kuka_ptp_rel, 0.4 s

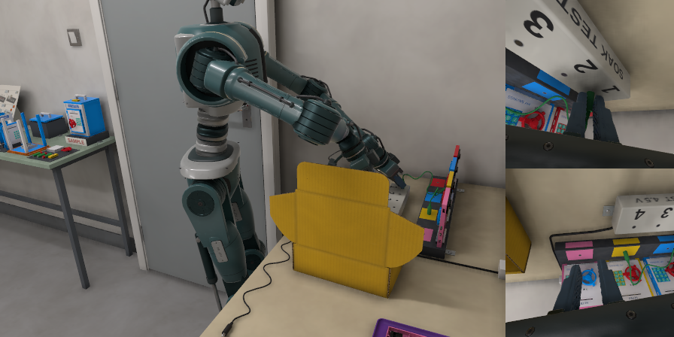R joints 70 32 -105 105 30 -75 99, 494 -131 142, 56 -12 -82, 17 98 -3, 23. L joints 57 8 -93 59 20 -65 97, 599 87 61, 61 24 -75, -37 93 0, 10. Torso joints 499. Base. Camera 281 -1260 676, -13 92 -38, 99 12 -6

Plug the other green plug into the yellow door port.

R: PTP_REL {A1 0.03, A2 0.08, A3 -0.01, A4 0.23, A5 -0.07, A6 -0.13, A7 0.10}
L: PTP_REL {A1 0.45, A2 0.37, A3 0.33, A4 1.13, A5 0.20, A6 -0.87, A7 -0.24}
L: GRIP(0.0)
